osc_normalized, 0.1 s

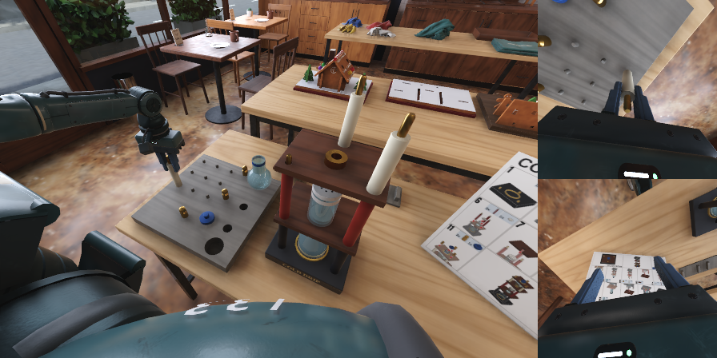R 338 -349 1105, -1 1 -100, 21 98 1, 88. L 415 530 830, 0 1 -100, -32 95 0, 21. Base. Head 27 45. Camera 102 37 1274, 63 32 -70, 45 -89 0

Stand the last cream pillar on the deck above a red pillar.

[0.000, 0.000, 0.000, 0.000, 0.000, 0.000, -0.61, 0.000, 0.000, 0.062, 0.000, 0.000, 0.000, 0.69, 0.000, 0.000, 0.000, 0.000, 0.000]
